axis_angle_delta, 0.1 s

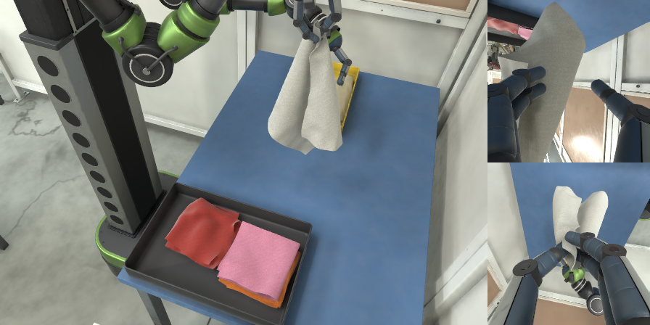R 552 -13 476, 14 13 -98, -96 -21 -17, 0, tips 0 -3 146, 12 4 146, -12 5 148. L 565 136 261, 32 -80 -51, 93 37 0, 56, tips 0 37 145, 12 -36 147, -12 -36 147. Base. Camera 689 -718 892, -25 60 -75, 92 39 0

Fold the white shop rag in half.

right position: 0.0 0.0 0.0; rotation: 0.03 -0.03 -1.00 0.1; gripper: 0.0; thumb: 0.0 2.4 -1.5; index: 0.0 -1.7 -0.9; middle: 0.0 -2.1 -1.1
left position: -1.3 -1.5 -0.8; rotation: -0.02 0.03 -1.00 2.0; gripper: 5.7; thumb: 0.0 0.0 0.0; index: 0.0 0.0 0.0; middle: 0.0 0.0 0.0
base: 0.0 0.0 0.0
